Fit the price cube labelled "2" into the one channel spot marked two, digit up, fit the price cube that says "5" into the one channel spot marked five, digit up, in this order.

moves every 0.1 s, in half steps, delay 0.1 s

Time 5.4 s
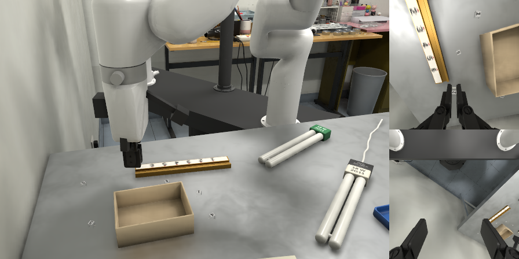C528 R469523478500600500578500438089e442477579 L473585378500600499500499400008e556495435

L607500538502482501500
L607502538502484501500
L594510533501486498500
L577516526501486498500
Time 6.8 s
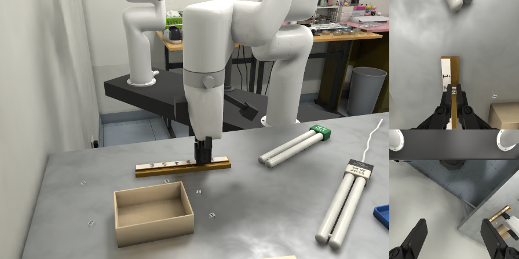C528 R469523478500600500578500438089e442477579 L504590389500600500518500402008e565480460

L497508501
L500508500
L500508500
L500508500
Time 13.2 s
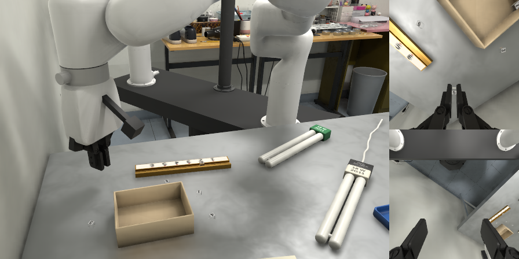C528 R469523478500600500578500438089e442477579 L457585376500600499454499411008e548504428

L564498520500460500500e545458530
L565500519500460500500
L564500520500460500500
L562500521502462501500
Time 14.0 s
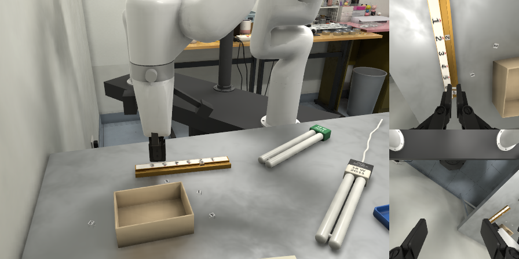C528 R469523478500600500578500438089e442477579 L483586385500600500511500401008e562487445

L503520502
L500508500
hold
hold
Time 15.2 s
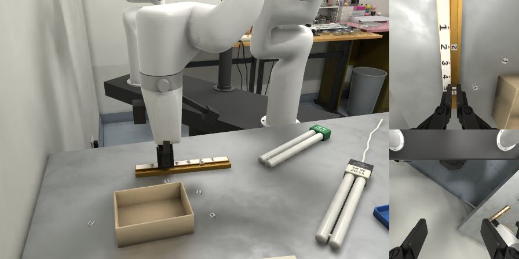C528 R469523478500600500578500438089e442477579 L485591385500600500518500402008e562487445

L500508500
L500506500
hold
hold
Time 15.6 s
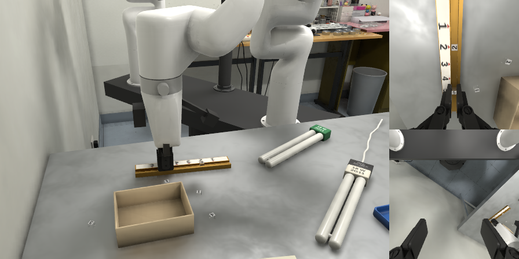C528 R469523478500600500578500438089e442477579 L485592385500600500518500402008e562487444

L500502500500500500514
hold
hold
hold
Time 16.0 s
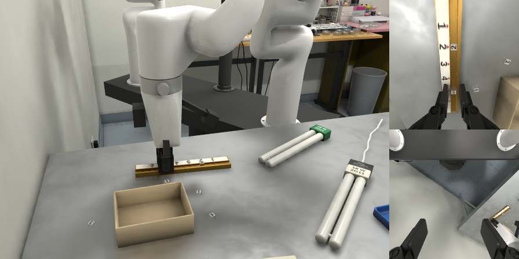C528 R469523478500600500578500438089e442477579 L485592385500600499518499402022e562487444

hold
hold
L499482502e507498504
L500460500
L499426497
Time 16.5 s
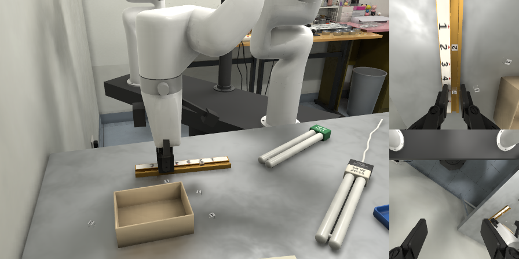C528 R469523478500600500578500438089e442477579 L485591386500600500518500402022e563487444

L500408500
L498402499
L501416498
L501440498
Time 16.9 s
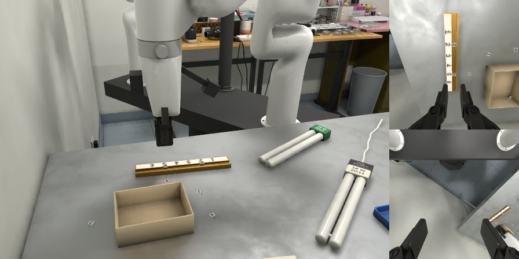C528 R469523478500600500578500438089e442477579 L485574385500600499518499402022e563483453

L500460500
L500482500
L500492500
hold
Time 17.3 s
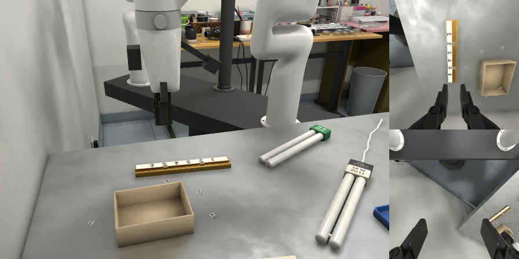C528 R469523478500600500578500438089e442477579 L485565385500600499518499402022e563482456

hold
hold
hold
hold
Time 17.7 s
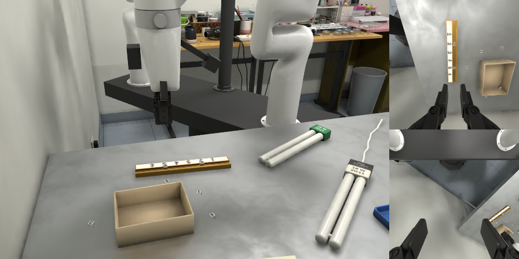C528 R469523478500600500578500438089e442477579 L485565385500600500518500402022e563482456

hold
hold
hold
hold
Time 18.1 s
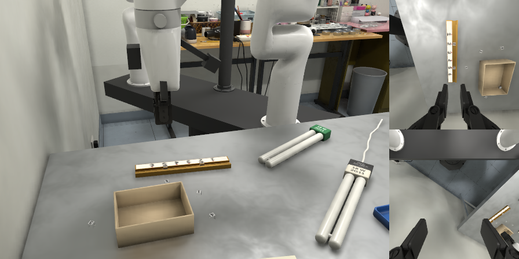C528 R469523478500600500578500438089e442477579 L485565385500600500518500402022e563482456

done
